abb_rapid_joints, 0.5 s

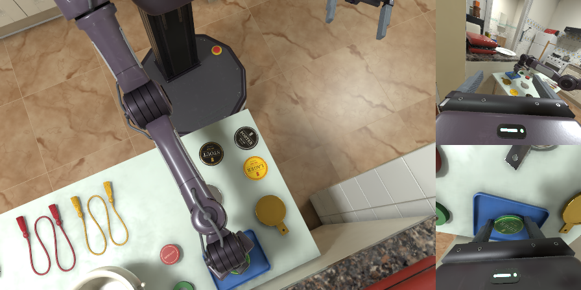R joints 50 -1 3 44 3 -84 -19, 710 -227 778, 16 4 -99, -25 97 0, 69. L joints -19 24 50 138 -69 16 -112, 418 244 1058, 72 -69 -7, -67 -71 20, 110. Torso joints 660. Camera 640 -230 1713, -22 12 -97, 51 86 0
T_ROB_R: MoveAbsJ [50.0,-0.7,3.4,43.6,2.6,-84.3,-19.3], vmax, fine, tool0;
T_ROB_R: g_MoveTo 68.8;
T_ROB_L: MoveAbsJ [-18.9,24.3,49.6,137.6,-69.2,16.0,-112.5], vmax, fine, tool0;
T_ROB_L: g_MoveTo 110.0;
Set_torso [660.2];

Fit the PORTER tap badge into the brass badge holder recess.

T_ROB_R: MoveAbsJ [50.1,-0.7,3.3,43.6,2.7,-84.3,-19.2], vmax, fine, tool0;
T_ROB_R: g_MoveTo 83.8;
